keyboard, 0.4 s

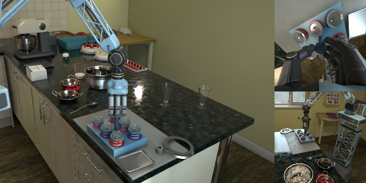R -70 613 1137, -1 100 -1, 16 -1 -99, 35, tips 0 -28 176, 30 22 177, 0 30 179, -30 23 177. Camera 782, 2 41 91, 100 -5 0

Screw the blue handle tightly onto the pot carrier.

> d1 w1 e41 x15 thumb 0 1 0 ring 0 -1 0
